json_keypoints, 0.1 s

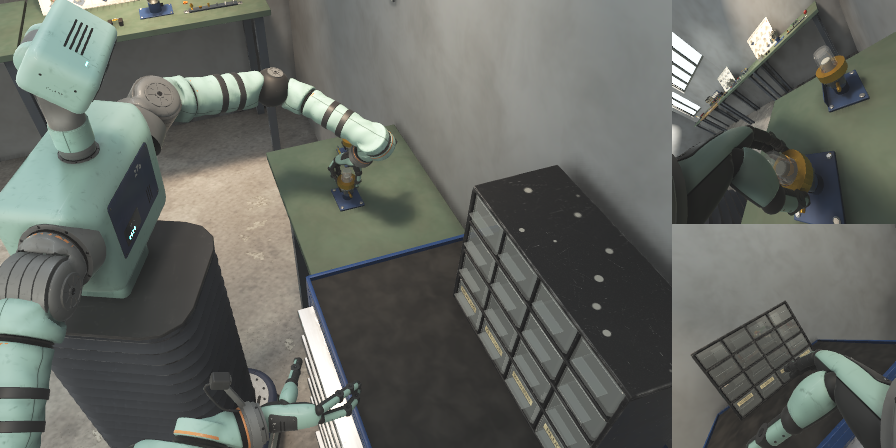R 476 -297 304, 36 91 -20, 93 -37 3, 81, tips 13 -10 103, 18 89 104, 3 90 105. L 437 417 67, 0 0 -100, 88 -47 0, 45, tips 13 -10 104, 21 -69 105, 5 -68 105. Base. Camera 564 -721 1069, -10 69 -71, 99 10 -4
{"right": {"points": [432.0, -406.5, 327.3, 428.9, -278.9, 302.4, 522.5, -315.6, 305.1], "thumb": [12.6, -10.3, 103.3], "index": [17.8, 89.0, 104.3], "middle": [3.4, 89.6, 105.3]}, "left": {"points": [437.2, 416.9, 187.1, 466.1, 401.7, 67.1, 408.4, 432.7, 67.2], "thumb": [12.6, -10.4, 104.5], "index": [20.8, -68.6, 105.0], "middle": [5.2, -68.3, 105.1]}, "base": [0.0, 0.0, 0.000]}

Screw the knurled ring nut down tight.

{"right": {"points": [432.1, -406.9, 327.0, 429.0, -279.2, 302.1, 522.6, -316.0, 304.9]}, "left": {"points": [437.7, 416.3, 187.7, 461.8, 405.4, 67.7, 414.9, 429.3, 67.7], "thumb": [12.6, -11.4, 104.5], "index": [20.8, -68.7, 105.0], "middle": [5.2, -68.4, 105.1]}, "base": [-0.1, 0.0, 0.000]}
